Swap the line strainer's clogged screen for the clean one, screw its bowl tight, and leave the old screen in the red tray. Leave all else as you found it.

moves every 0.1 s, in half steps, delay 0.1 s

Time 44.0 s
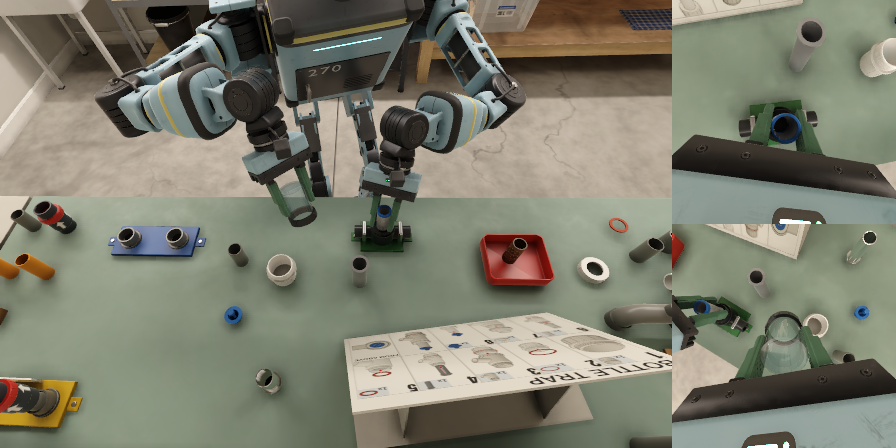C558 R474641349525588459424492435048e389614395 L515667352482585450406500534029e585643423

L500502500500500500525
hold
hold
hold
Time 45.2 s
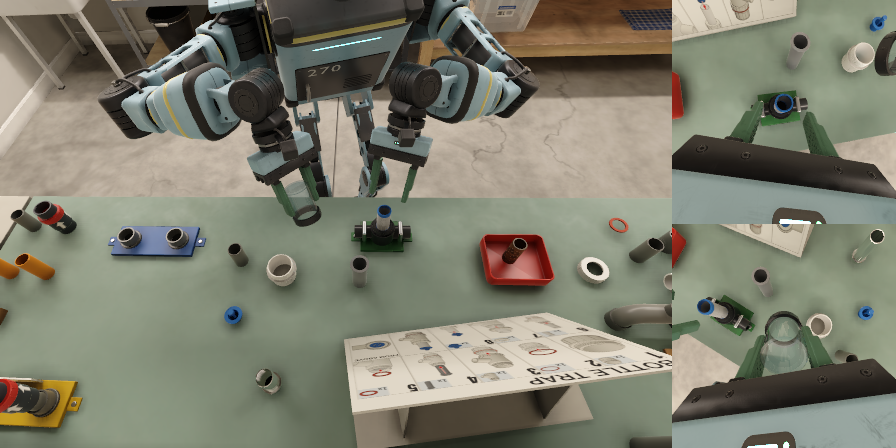C558 R477641350524590463426492433048e394614393 L519649363481585451407500537057e590635424

R597504516524484522500 L545500589505510499500
R597502516525482520500 L544500591505512499500
R596502518524482519500 L544500591507512497503
R596502518524484519500 L544500591507512497500
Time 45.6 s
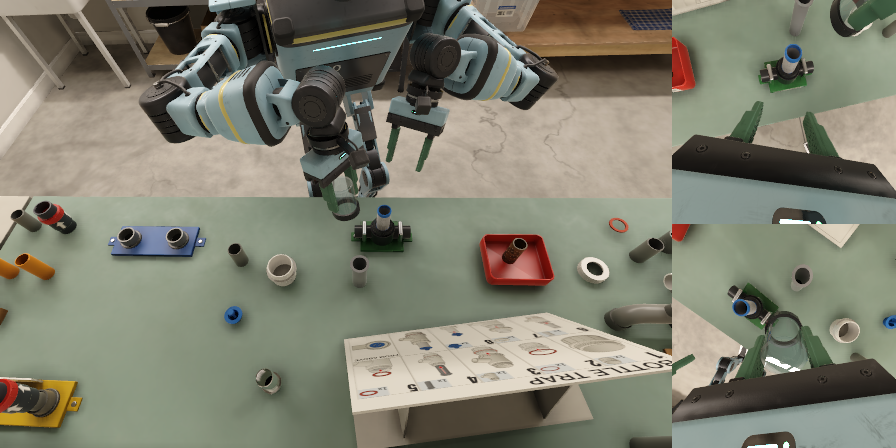C558 R498642354513598483436495423048e420609385 L529648382479587456410500544057e603637432

R582508514520486517500 L538502581507510497500
R555520509514490511500 L530502562505508499500
R527524502506496506500 L517500538
L505500515503502499500
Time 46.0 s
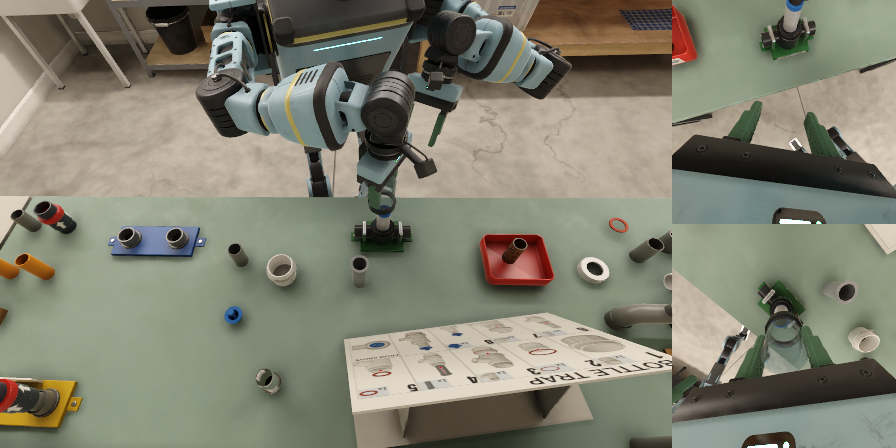C558 R516645357500600500445500416048e446608386 L538648400477589461414500551060e614637442

R500502500500500500500
hold
hold
R500522500
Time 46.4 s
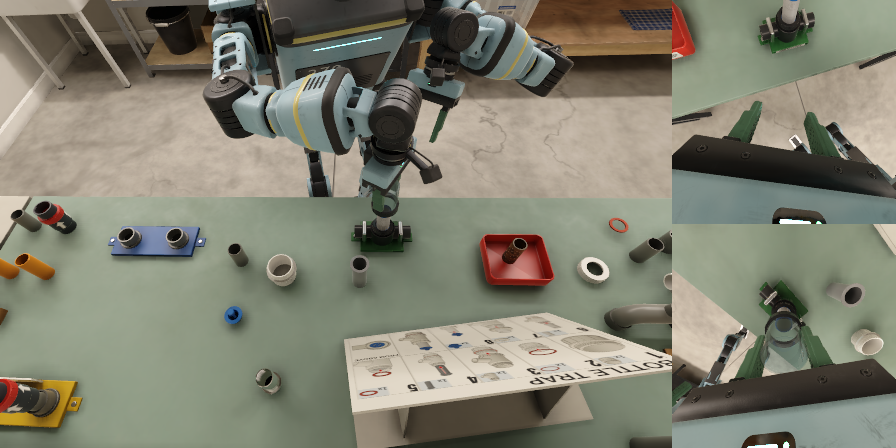C558 R516646357500600500445500416048e446608386 L538648401477590462414500551060e614637442

R500546500
R501558498
R501558498
R500552500
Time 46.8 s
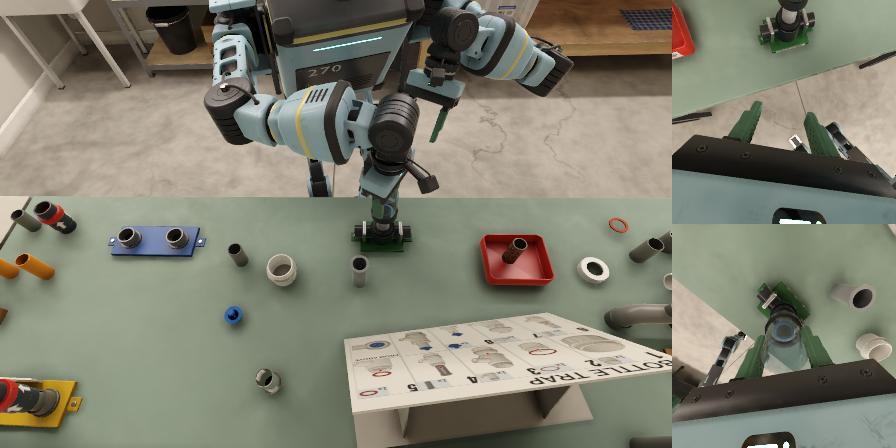C558 R516656357500600500445500416048e445614385 L538648401477590462414500551060e614637442

R499540502
R499530502
R500520500
R500510500
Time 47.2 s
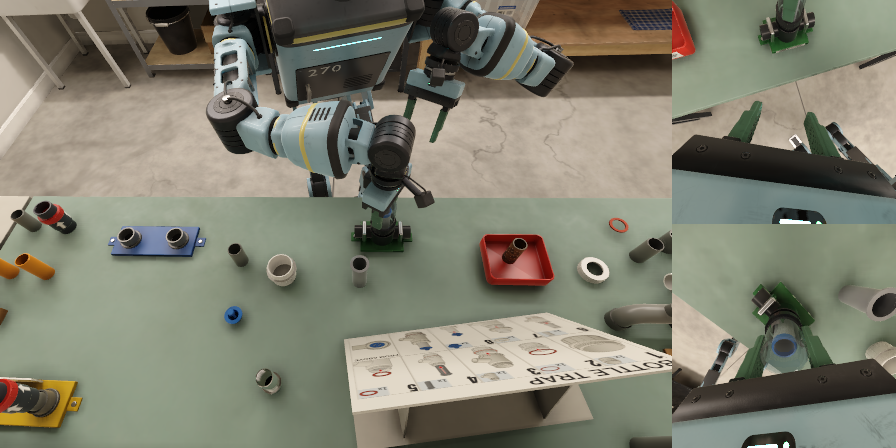C558 R516664357500600500445500416048e444618385 L538648401477590462414500551060e614637442

hold
R500502500
hold
R500502500500508500500
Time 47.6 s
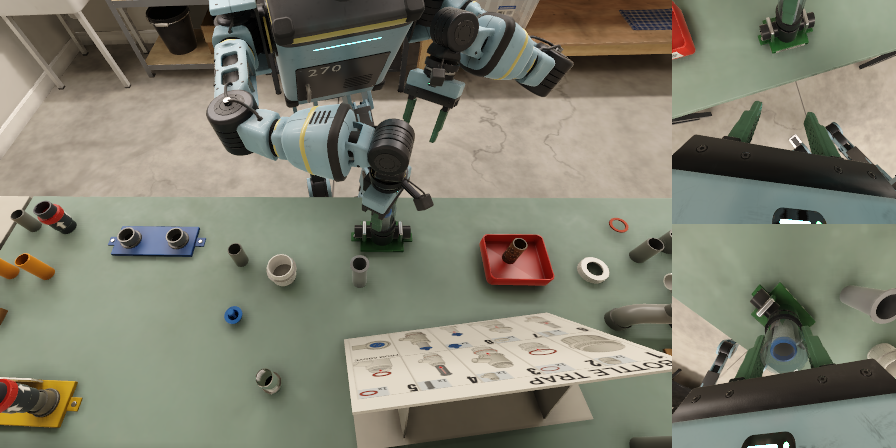C558 R516665357500600500445500416048e444618385 L538648401477590462414500551060e614637442

R500502500500548500500
R500502500500592500500
R500502500500612500500
R500502500500616500500
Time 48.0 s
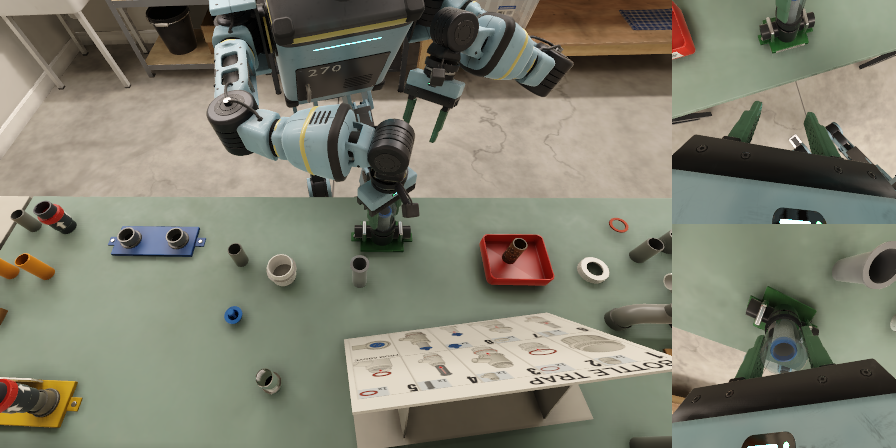C558 R516665357500600500414500449048e444619385 L538648401477590462414500551060e614637442

R500502500500616500500e500494500
R500502500500616500500
R500502500500616500500
R500502500500616500500
